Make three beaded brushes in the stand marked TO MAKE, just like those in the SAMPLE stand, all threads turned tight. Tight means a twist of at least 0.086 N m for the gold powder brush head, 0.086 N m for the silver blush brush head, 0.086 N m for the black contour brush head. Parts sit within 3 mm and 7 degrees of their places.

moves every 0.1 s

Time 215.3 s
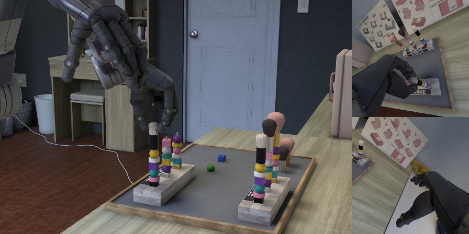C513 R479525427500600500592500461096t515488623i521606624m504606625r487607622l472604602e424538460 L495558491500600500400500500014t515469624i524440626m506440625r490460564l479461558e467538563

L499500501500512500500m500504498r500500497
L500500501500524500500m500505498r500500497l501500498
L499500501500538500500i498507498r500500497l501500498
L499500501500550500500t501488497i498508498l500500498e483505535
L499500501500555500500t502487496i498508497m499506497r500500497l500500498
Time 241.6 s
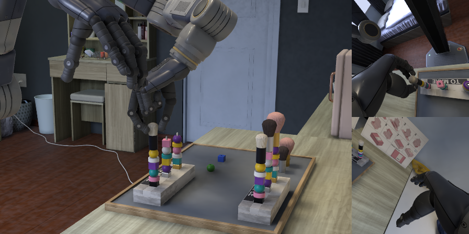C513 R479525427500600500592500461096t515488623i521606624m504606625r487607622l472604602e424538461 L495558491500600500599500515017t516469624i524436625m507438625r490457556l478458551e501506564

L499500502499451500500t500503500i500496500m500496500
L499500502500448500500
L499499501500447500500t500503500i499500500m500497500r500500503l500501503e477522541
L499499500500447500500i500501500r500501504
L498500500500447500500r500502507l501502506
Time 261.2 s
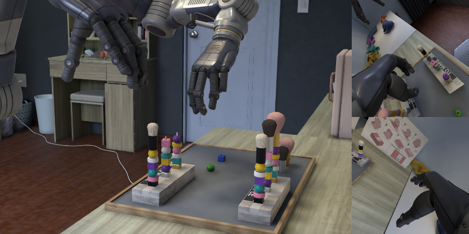C513 R479525427500600500592500461096t515488623i521606624m504606625r487607622l472604602e425538460 L523552508500600500549500587038t515479624i524427626m506426626r490460566l478461559e496508592

L530508517500482499500
L530508517500482499500
L529509517500482500500
L529510517500482500500
L529511517500482499500
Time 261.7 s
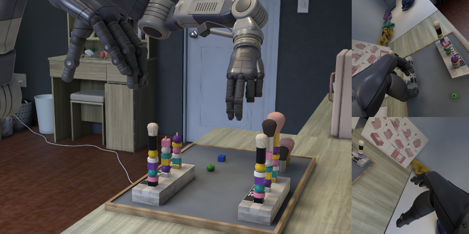C513 R479525427500600500592500461096t515488623i521606624m504606625r487607622l472604602e424538461 L540557517500600500517500599038t515479624i524427626m506426626r490460566l478461559e493509596

L529511517500482499500
L529511517500482500500e500499502
L528512516500482500500
L528513516501482499500
L528514515501482499500
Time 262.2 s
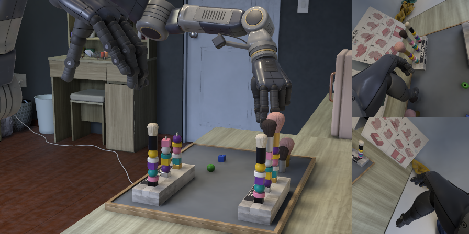C513 R479525427500600500592500461096t515488623i521606624m504606625r487607622l472604602e424538461 L556564526500600500483500598038t515479624i524427626m506426626r490460566l478461559e492510597

L527516515500482499500
L524518514500484499500
L517519511500490500500
L510518506500496500500
L503511502
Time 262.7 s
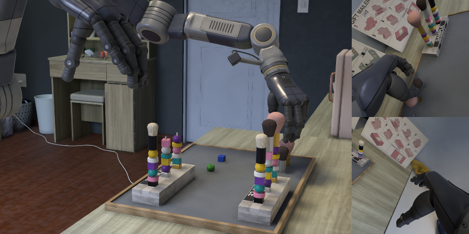C513 R480525427500600500592500461096t515488623i521606624m504606625r487607622l472604602e424538461 L568574533499600500461500592038t515479624i524427626m506426626r490460566l478461559e493512593

hold
hold
hold
L499499500
hold
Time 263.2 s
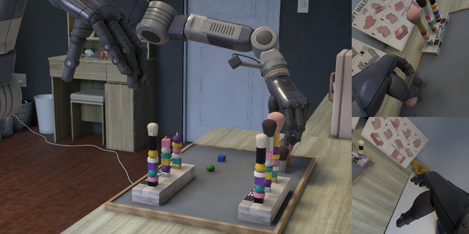C513 R479525427500600500592500461096t515488623i521606624m504606625r487607622l472604602e424538461 L568575533500600500460500592038t515479624i524427626m506426626r490460566l478461559e493512593

L499503499
L499511499
L499516499
L499515500
L498510500
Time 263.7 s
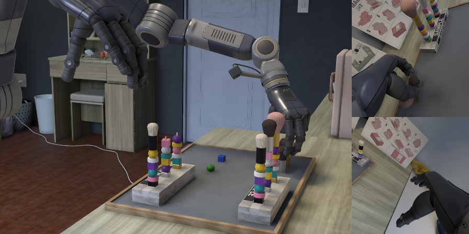C513 R479525427500600500592500461096t515488623i521606624m504606625r487607622l472604602e424538461 L568582533500600500461500592038t515479624i524427626m506426626r490460566l478461559e493514590

L498504501
Le502497500
L499499500
hold
hold
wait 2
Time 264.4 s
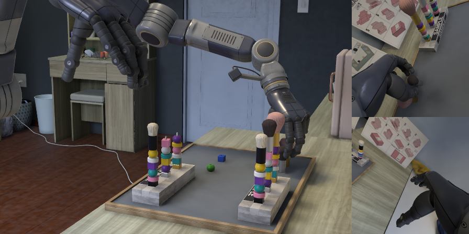C513 R479525427500600500592500461096t515488623i521606624m504606625r487607622l472604602e424538461 L568583533500600500461500592038t515479624i524427626m506426626r490460566l478461559e493514590

L499498499
hold
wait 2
Lt500495500i500505500m500506500
hold
Lt500495500i500506500m500506500
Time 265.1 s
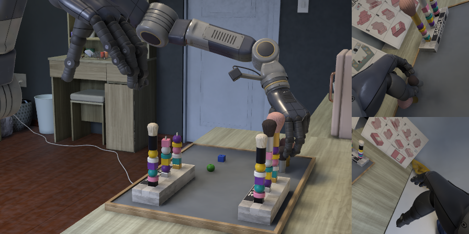C513 R479525427500600500592500461096t515488623i521606624m504606625r487607622l472604602e424538461 L569582533500600500461500592033t515477624i524429626m506429626r490460566l478461559e493514590

Lt500495500i500506500m500506500
Lt500496500
Lt500498500i500501500m500501500
Lt501494498i499503499m500503498r500500499
Lt501488496i499506498m500505497r500500497l501500497
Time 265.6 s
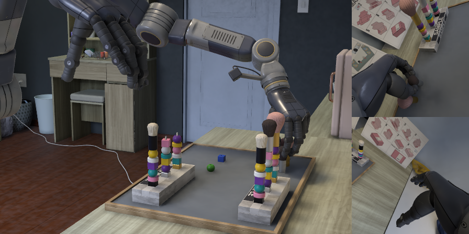C513 R479525427500600500592500461096t515488623i521606624m504606625r487607622l472604602e424538461 L569582533500600500461500592023t515473624i524435626m506435626r490460566l478461559e493514590

Lt501486496i499507498m500507497
L499497500t501486496i499507498r500500497
L497491499t501486496i499508498m499507498r500500497l501500498
L495483499t501485496i499509498m499508498l501500498
L487476496500497500500r499500497l500500498
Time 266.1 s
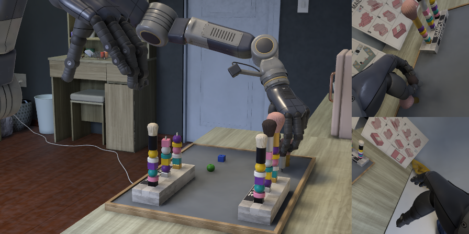C513 R480525427500600500592500461096t515488623i521606624m504606625r487607622l472604602e424538461 L568579532500600500460500592020t515471624i524436625m506436625r491460561l480461555e493513592

L473472490500492500500t502485496m500507497r499500497l500500498
L462472485500488500500t502486496i499507497m500506497l500500498
L457472483500487500500t502488497i499506498m500505498r500499497l500499498e483504524
L455474481500486500500t501489497e485504518
L454476481500486500500l500499499
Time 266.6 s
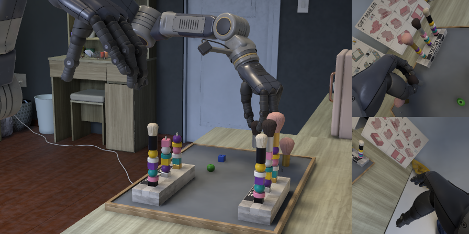C513 R479525427500600500592500461096t515488623i521606624m504606625r487607622l472604602e424538460 L549565525501600500442500582020t515471624i524436625m506437625r490459557l479460552e483516605

L454477481500486501500t501488497r500499499l500499499
L453478481500486501500
L453479480500486500500
L453480481500486500500t501489497r500498499l500499499
L453481481500486501500
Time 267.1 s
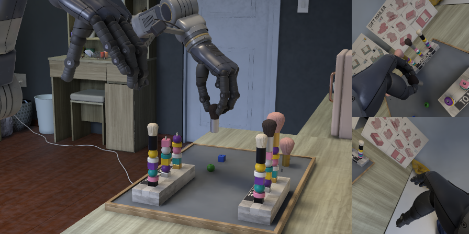C513 R479525427500600500592500461096t515488623i521606624m504606625r487607622l472604602e424538460 L524553515501600500423500564020t515471624i524436625m506436625r490458556l478459551e477523602

L453482481500486501500
L455485482500487500500e506508474
L459489484500489500500e508506473
L468495487500492500500e505506477
L481502493
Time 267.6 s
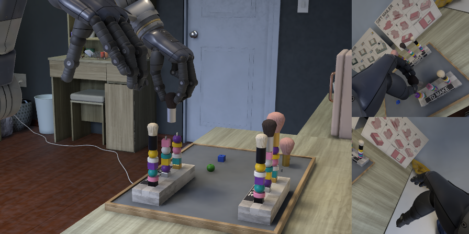C513 R479525427500600500592500461096t515488623i521606624m504606625r487607622l472604602e424538460 L502546505501600500411501545020t515471624i524436625m506436625r490457556l478458550e479528589

L491505497
hold
L498500500
hold
hold
hold
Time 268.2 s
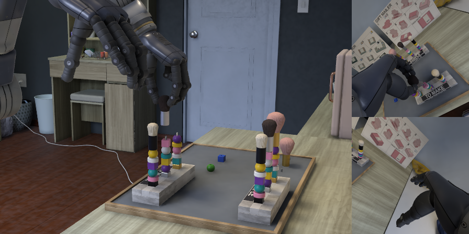C513 R479525427500600500592500461096t515488623i521606624m504606625r487607622l472604602e424538460 L500548504500600500411500545020t515471624i524436625m506436625r490457556l478458550e478529588

hold
L500501501
hold
L499500501
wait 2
L499506501
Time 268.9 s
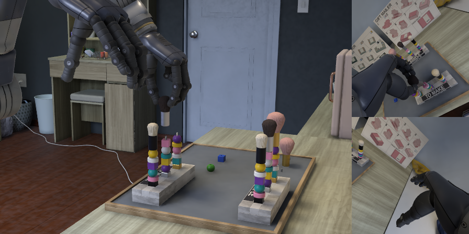C513 R479525427500600500592500461096t515488623i521606624m504606625r487607622l472604602e424538460 L500548505500600500411500545020t515471624i524436625m506436625r490457556l478458550e478529589

L499511501
L499512501
L499509501
L499508501
L499507500
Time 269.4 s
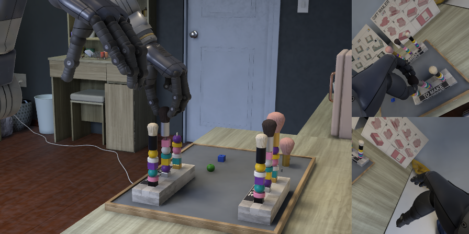C513 R479525427500600500592500461096t515488623i521606624m504606625r487607622l472604602e424538460 L500554505500600500411500545020t515471624i524436625m506436625r490457556l478458550e474531591

hold
hold
hold
L499500500
L499501500500502500500t500488497i499507498
L499501500500511500500
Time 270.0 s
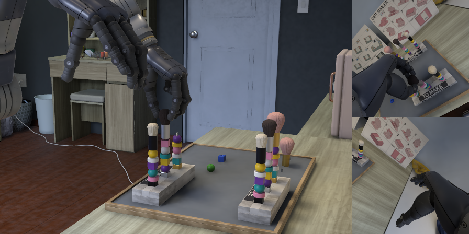C513 R479525427500600500592500461096t515488623i521606624m504606625r487607622l472604602e424538460 L500555504500600500412500548020t515471624i524436625m506437625r490457556l478458550e474531591

L499501501500523500500e509484523
L499501501500537501500
L499501501501547501500
L500501501500550500500
L499501501500549500500
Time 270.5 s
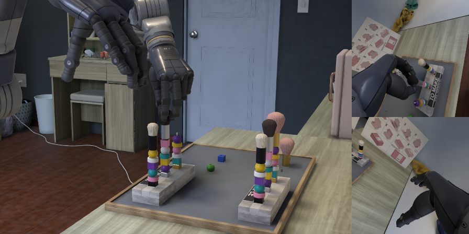C513 R479525427500600500592500461096t515488623i521606624m504606625r487607622l472604602e424538460 L500555505501600501470499595019t514471624i524436625m506437625r490457556l478458550e483515605

L499501501500548501500
L500500500499547501500
L500500499499548501500
L499500499499550500500
L498500499499551500500
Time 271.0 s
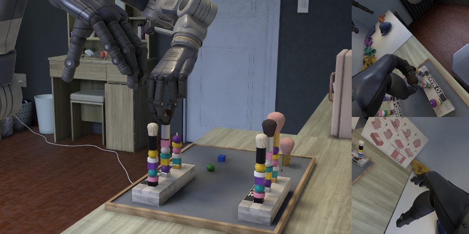C513 R479525427500600500592500461096t515488623i521606624m504606625r487607622l472604602e424538460 L500555505501600500548499588019t514471624i524436625m506437625r490457556l478458550e496502600

L498500500500552501500
L498500500501552501500e522486452
L499500499500551500500
L499499499500544500500
L498499500500534500500e508490465
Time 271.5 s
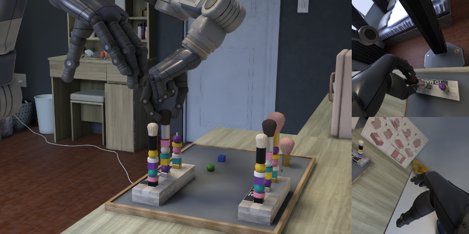C513 R479525427500600500592500461096t515488623i521606624m504606625r487607622l472604602e424538461 L500555505500600500600500508019t514471624i524436625m506437625r490457556l478458550e506497577

L498499501500521500500
L499499501
L499500501500502500500
hold
hold
